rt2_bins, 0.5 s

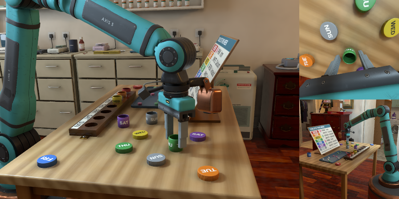R 621 -386 792, 0 0 -100, -34 94 0, 56. Camera 489 -1068 1091, 9 96 -26, 99 -10 -3

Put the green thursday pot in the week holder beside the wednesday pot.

0 128 129 128 128 128 128 217
